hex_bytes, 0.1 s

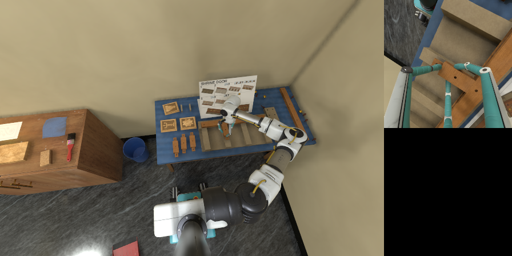R 244 1092 481, 3 97 -23, -11 23 97, 38, tips 0 -25 198, 22 12 199, -22 14 199. Base. Camera 1157, 0 90 43, 100 0 0

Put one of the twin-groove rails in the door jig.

800800800800800800DE5800800800800800800800800800800800800
